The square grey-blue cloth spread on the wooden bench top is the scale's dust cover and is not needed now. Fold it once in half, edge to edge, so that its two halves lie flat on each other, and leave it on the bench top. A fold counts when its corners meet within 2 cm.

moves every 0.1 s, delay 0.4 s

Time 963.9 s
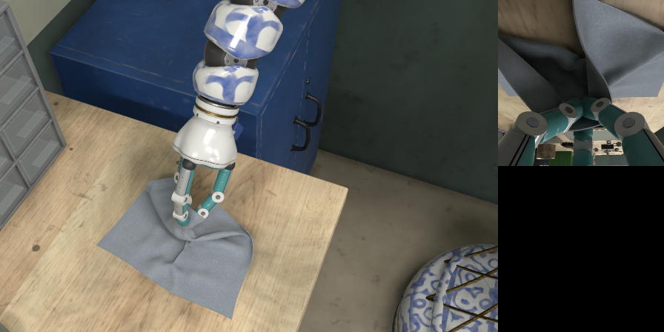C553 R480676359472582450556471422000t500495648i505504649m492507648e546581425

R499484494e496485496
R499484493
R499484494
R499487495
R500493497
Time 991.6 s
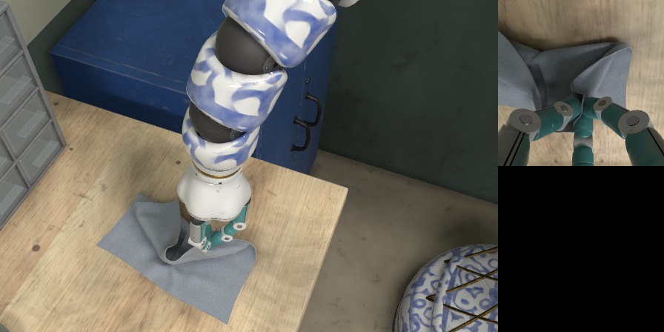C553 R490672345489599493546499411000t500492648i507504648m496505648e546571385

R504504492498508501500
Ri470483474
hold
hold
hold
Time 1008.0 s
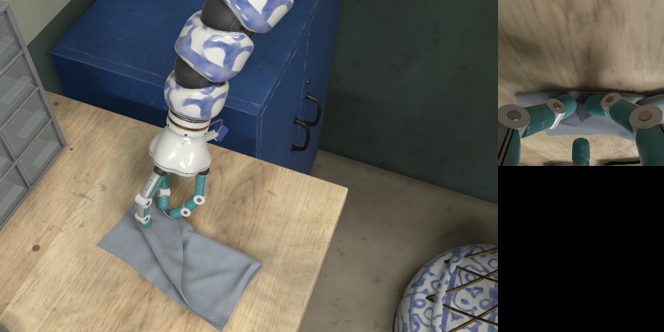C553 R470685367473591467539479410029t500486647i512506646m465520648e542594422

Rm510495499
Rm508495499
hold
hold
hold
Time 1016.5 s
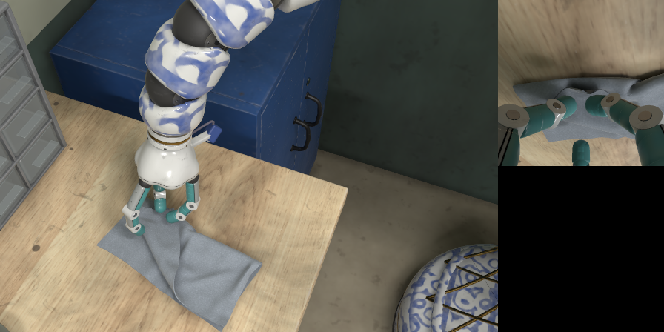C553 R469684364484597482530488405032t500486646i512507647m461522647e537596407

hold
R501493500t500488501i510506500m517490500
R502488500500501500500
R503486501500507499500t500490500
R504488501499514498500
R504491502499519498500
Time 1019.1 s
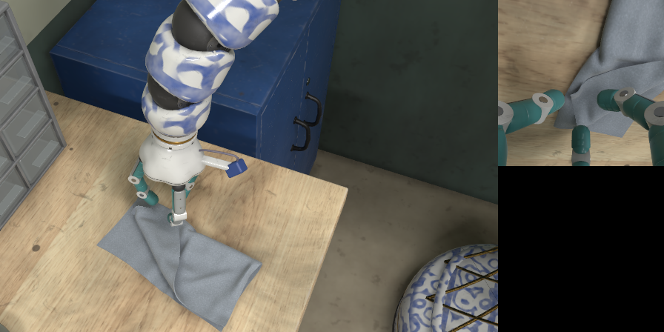C553 R472679366485599495433486427034t500474646i522513647m478512647e536580397

hold
Re500501501
Re500502501
Re500502501
R501497500e501502501
Re501504501
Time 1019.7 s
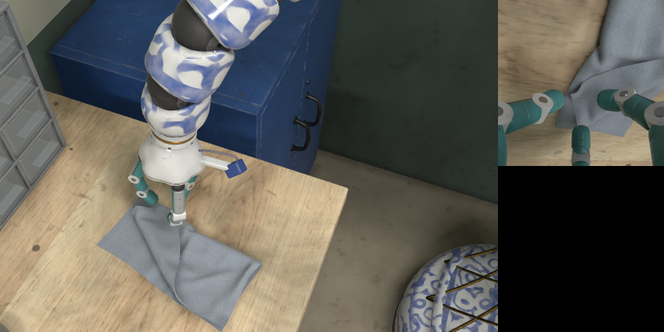C553 R472678366485599495433486427034t500474646i522513647m478512647e537581398

Re501506502
Re501506502
Re501506502
Re501506501
Re501507501
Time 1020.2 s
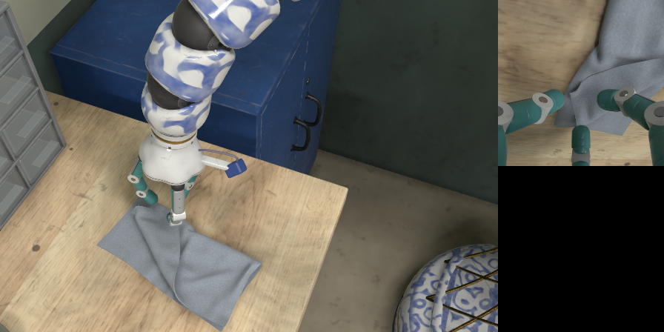C553 R472678366485599495433486427034t500474646i522513647m478512647e537581398

Re501508501
Re501509501
Re501509501
R501500499e501509501
Re501508501
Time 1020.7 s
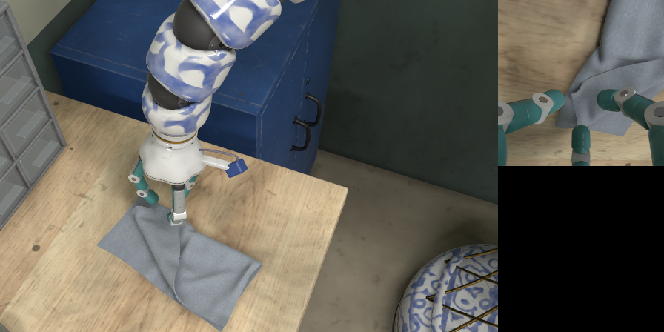C553 R472678366485599495433486427034t500474646i522513647m478512647e538583398

Re501508501
R500499500e501507502
hold
hold
hold
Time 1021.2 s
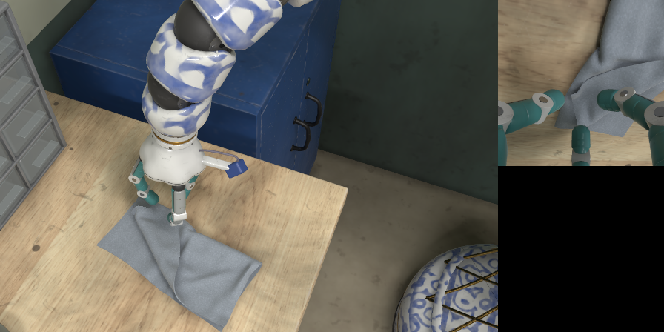C553 R472679366485599495433486427034t500474646i522513647m478512647e539585398

hold
R500507499500500498500
R499513498501500496500
R498518498501500495500
R498517498502500496500
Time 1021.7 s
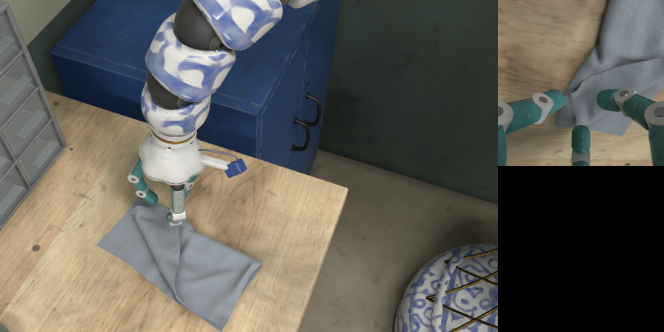C553 R472678366485599495433486427034t500474646i522513647m478512647e539587399

R499516499
R500513499501500498500
R499508499
hold
hold
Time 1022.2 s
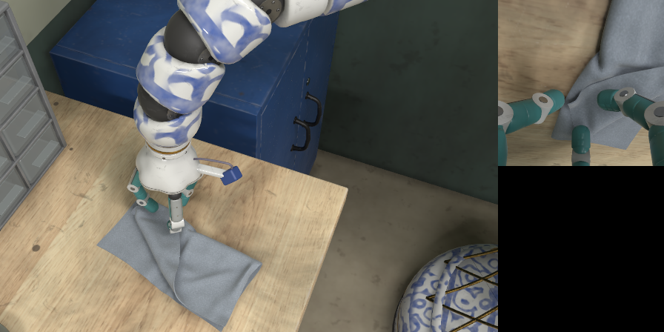C553 R471683365490599496432490427034t500474646i522513647m478512647e536598398

hold
hold
R501499500t500505500i496497500m505497500
R501498500
Ri496497500m505497500
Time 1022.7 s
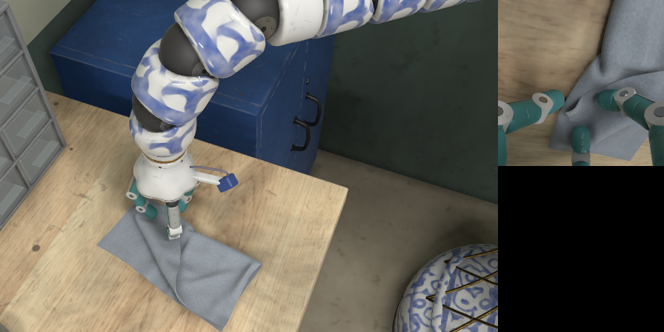C553 R471687365492600497432492427034t500474646i522513647m478512647e535605397

Rt500505500i495498500m505497500
Rt500505500i495498500m505497500
R501498500i495498500m505497500
R500494500500501502500t500505500i495497500m506497499
R501489500499501504500t500505500i495497500m505497499
R502489501t500505500i495497500m505497500
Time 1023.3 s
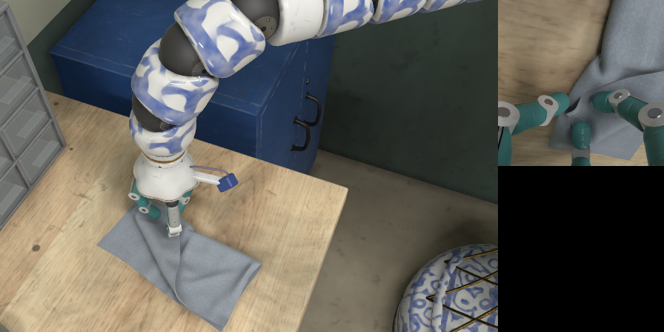C553 R471686365492600497432492427021t500481646i516509647m484509647e535605396

Rt500505500i495497500m504497500e505532507
Rt500505500i495497500m504498500
R501497500t500505500i495497500m505497500
Rt500506499i494496499m505497499
Rt500507499i493496499m506496499
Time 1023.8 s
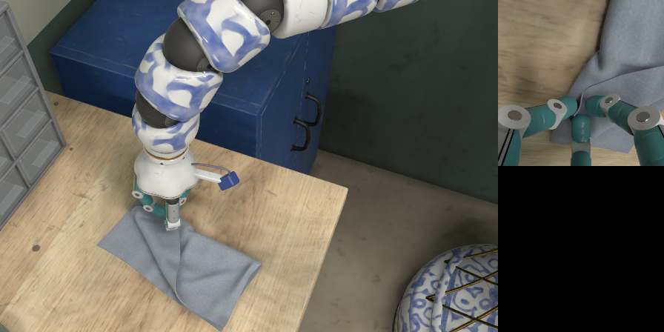C553 R471684366489599496432490427007t500488646i510506647m491505647e536601398

Rt500506497i492495496m507495496
Rt500516491i481488487m519488487
Rt500524485i472482476m529483477
Rt500527483i469481473m531481473
Rm530482474
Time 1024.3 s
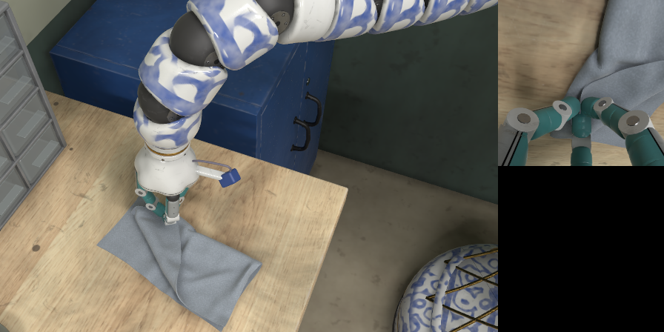C553 R471683365488599496432489428001t500490648i507505649m494504649e537611400

hold
hold
hold
hold
hold
hold
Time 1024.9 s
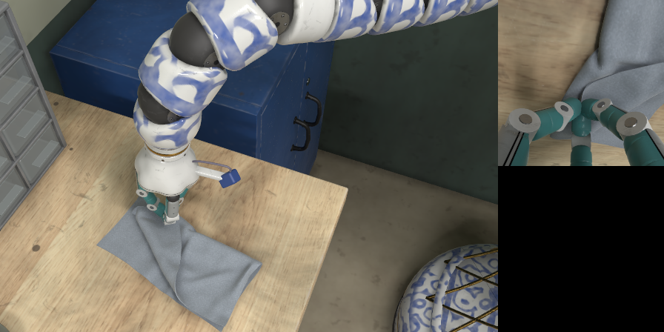C553 R471683365489599496432489428000t500492648i505504648m495503648e537611400

Rm531482473
hold
hold
hold
hold
Ri471481474
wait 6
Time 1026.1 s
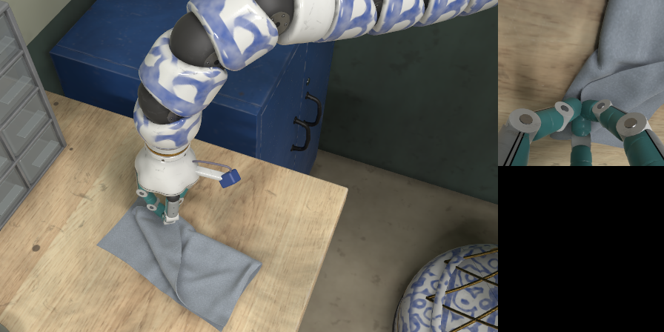C553 R471683365489599496432489428000t500492648i504505648m494503649e537611400

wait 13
R500493498499504502500e501492504
R498487497497507503500
R494481496496511505500e502494508
R491480494495513506500
R485481492494514507500
R482484489494514508500
R478488488493514508500
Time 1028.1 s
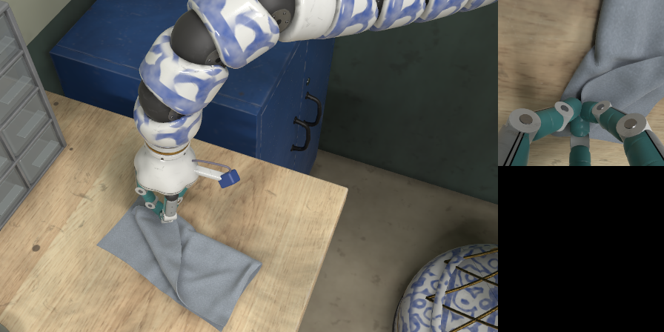C553 R470681365486599495429486431000t500492648i503505647m493503649e538609401

R477494486493515507500
R476500486492515507500
R478504486493514507500
R485505491495510506500
R493503495497505504500
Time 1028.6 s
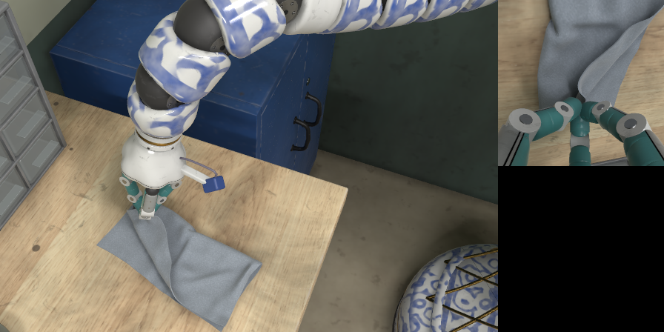C553 R464675361476597491419475446000t500492648i503505647m493503649e538609400

R499501498
hold
hold
hold
hold
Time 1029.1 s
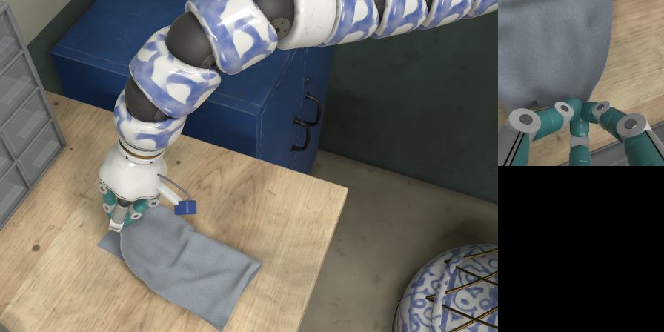C553 R455676357467594488414465463000t500492648i502505647m493502649e538610396

hold
hold
hold
hold
hold
hold
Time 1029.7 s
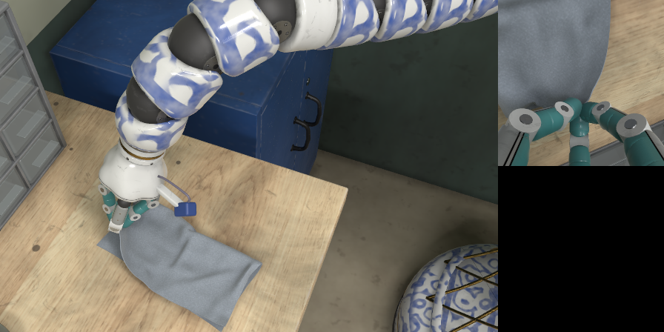C553 R455676357466593487414464463000t500492648i502505647m493502649e538612397

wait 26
R495504498498504502500
R489509495496507503500
R486515493494509504500
R486517494494509505500
R489519496494508505500
R492517496495506504500
R495511497497504503500
hold
hold
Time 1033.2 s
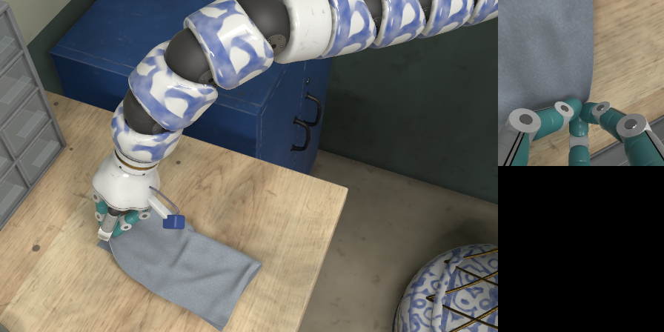C553 R451680355462591485413460473000t500492648i502505647m493502649e537614395

hold
hold
hold
hold
hold
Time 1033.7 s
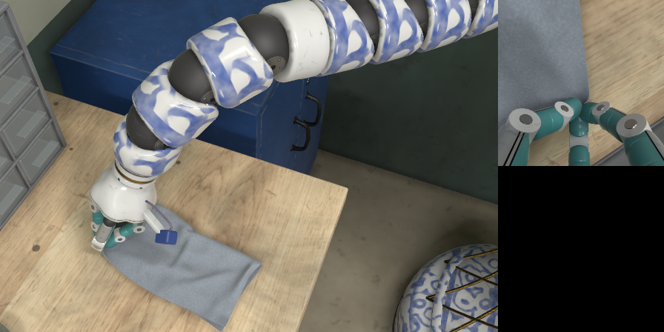C553 R448685354458589484413455479000t500492648i502505647m493502649e538620395

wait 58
R500499500500500501500t500525484i474481476
R499498500t500517489i483486484m524489482
R498498500499500501500t500500496i501497495m504500494
R497497499499500501500t500489498i514504499m490508498
R497497499t500487499i517506501m489509498
R497497499500500501500t500487500i517506502m488509499
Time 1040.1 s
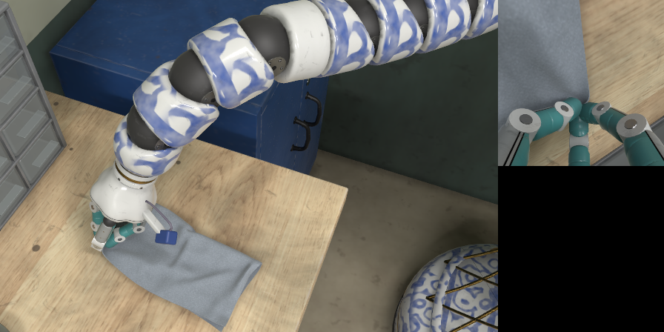C553 R448685354458589484413455479000t500492648i502505647m493502649e538620395

R497496499500500502500t500495501i508503502m494504500
R496496500i502501501m499501501
Rt500502501
hold
hold
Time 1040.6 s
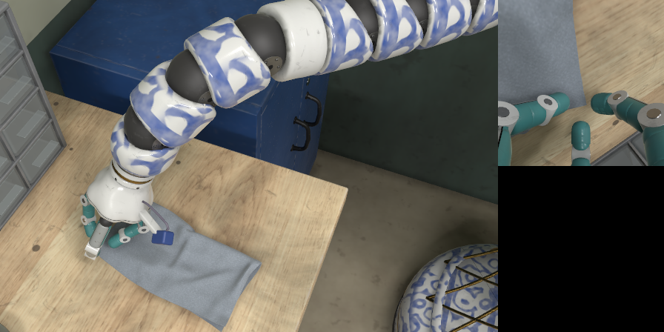C553 R447684353457589483413454480026t500478646i518510646m482510646e537619394

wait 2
R504489499t500488500i509505500m490505500
R507478499500500499500t500483500i514508500m485508500
R517467504502497497500
R527463509505494494500
R534467516507492493500
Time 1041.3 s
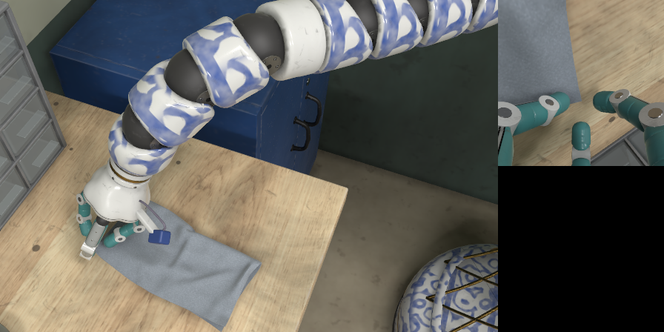C553 R446684353456588483414453480025t500480647i518511647m482510647e537617394

R535476523507492493500
R535484528506493493500
R534489530505493493500
R533489531505493493500e509510511
R533490530506493493500
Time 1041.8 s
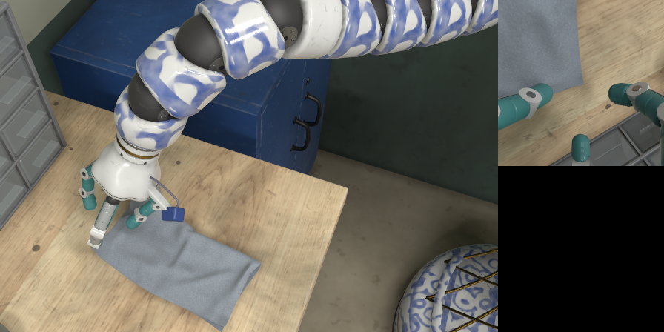C553 R453672356460590485413457474058t500463647i532518647m468518647e540616397

R530491527505494493500
R527494523505495494500e506498510
R524497520504495494500e507492517
R523498518504495494500e506486522
R524498518504495494500e506482526
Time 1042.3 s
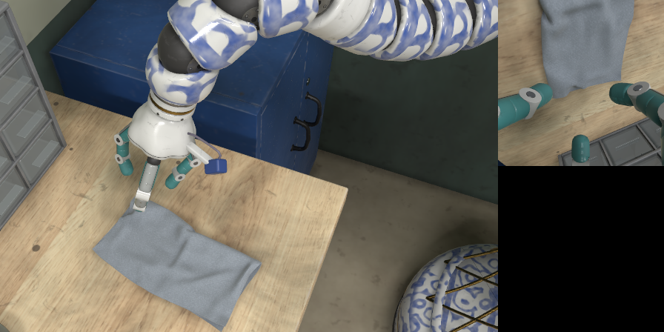C553 R467666368469594488414467462059t500463647i532519647m467518647e545622402

R525498520504495494500e509481530
R526497521504495494500e508480531
R527496522503494494500e508481533
R523497518503495495500e508484527
R515498511
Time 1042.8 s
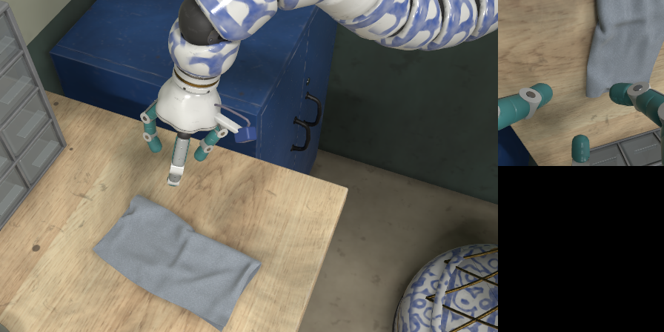C553 R477664376476597491415475455059t500463647i532519647m467518647e549620408

hold
hold
hold
hold
hold
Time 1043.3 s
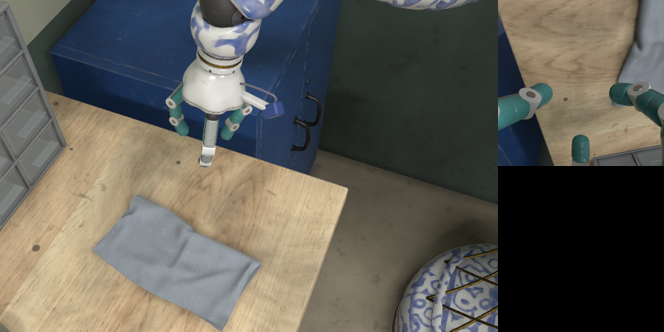C553 R486663384483598494417482448059t500463647i532519647m467518647e553613419

hold
R501499500
hold
hold
hold
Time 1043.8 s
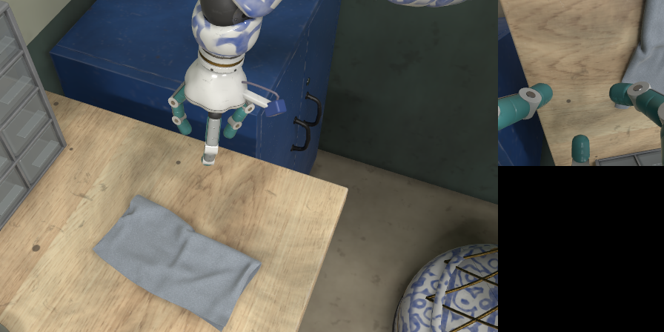C553 R487663385484598494416483448059t500463647i532519647m467518647e553613420

hold
hold
hold
hold
hold
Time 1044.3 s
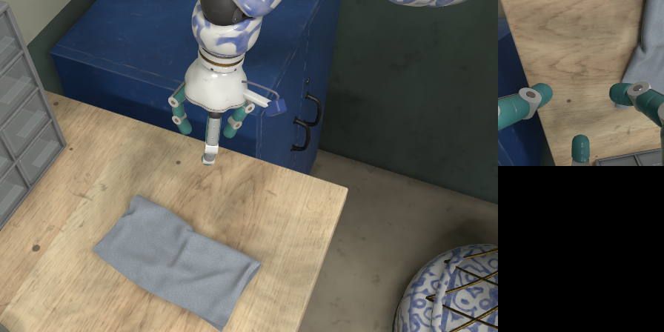C553 R487663385484599494417483448059t500463647i532519647m467518647e553612420

done
